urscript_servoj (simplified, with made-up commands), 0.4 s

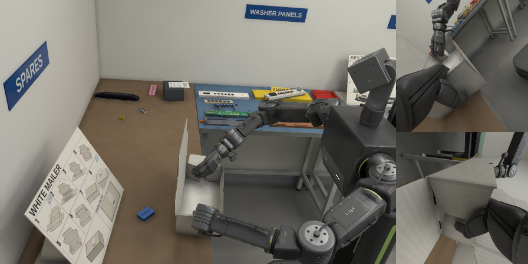R joints 51 52 -67 110 36 -33 -33, 582 -136 846, 80 -10 -59, 12 99 0, 0, tips 16 36 102, 19 47 103, 7 45 102, -10 64 102, -23 65 91. L joints 70 36 -75 65 116 -73 -77, 568 145 823, 0 -10 -99, 11 99 -10, 5, tips 13 -32 102, 18 -50 104, 4 -51 104, -11 -51 102, -24 -54 91. Torso joints 636. Base. Camera 715 996 1709, -9 -85 -51, -99 6 8
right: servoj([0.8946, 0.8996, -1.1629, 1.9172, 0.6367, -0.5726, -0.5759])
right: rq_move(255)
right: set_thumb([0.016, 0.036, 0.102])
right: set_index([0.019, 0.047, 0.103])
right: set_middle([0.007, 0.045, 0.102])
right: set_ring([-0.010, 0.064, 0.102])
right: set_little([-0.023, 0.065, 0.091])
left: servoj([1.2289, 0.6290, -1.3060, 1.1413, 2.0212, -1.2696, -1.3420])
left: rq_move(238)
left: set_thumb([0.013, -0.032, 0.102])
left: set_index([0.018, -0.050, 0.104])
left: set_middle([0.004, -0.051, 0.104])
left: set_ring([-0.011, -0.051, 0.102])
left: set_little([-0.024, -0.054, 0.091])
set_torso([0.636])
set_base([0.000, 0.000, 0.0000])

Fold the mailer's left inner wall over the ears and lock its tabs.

right: servoj([0.8913, 0.9023, -1.1597, 1.9235, 0.6295, -0.5749, -0.5704])
right: set_thumb([0.021, 0.054, 0.092])
right: set_index([0.018, 0.041, 0.101])
right: set_middle([0.005, 0.033, 0.095])
right: set_little([-0.023, 0.066, 0.092])
left: servoj([1.4146, 0.6801, -1.4126, 1.2197, 2.1387, -1.3014, -1.2520])
left: rq_move(216)
left: set_thumb([0.013, -0.028, 0.102])
left: set_index([0.018, -0.054, 0.104])
left: set_middle([0.004, -0.054, 0.104])
left: set_ring([-0.011, -0.054, 0.102])
left: set_little([-0.024, -0.059, 0.091])
set_base([0.000, 0.000, -0.0004])
